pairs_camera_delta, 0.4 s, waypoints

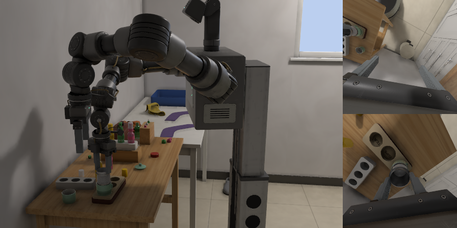R -267 214 1548, 0 97 25, 80 15 -58, 50. L -268 85 1198, 0 97 26, 7 25 -96, 110. Camera 733, 0 -97 -26

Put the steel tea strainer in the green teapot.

R: position x=+0 y=+27 z=+7 rotation rx=+0.0 ry=+0.0 rz=+0.1 grip=-10 | L: position x=+0 y=+0 z=+0
